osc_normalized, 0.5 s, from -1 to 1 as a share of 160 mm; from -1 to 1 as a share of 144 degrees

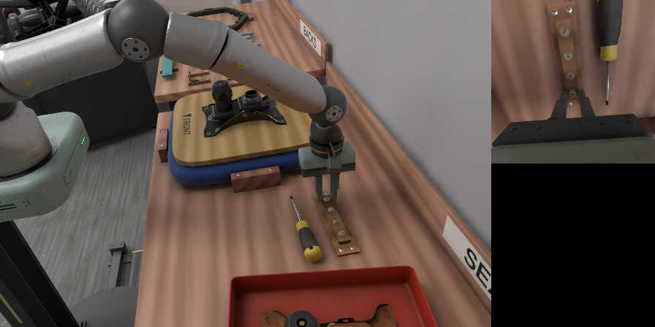R 695 -109 33, 0 0 -100, -100 4 0, 22. Base. Camera 492 -770 624, 4 81 -58, 99 -13 -11

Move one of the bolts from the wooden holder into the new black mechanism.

[-0.001, 0.000, -0.003, 0.000, 0.000, 0.000, 1.00, 0.000, 0.000, 0.000]
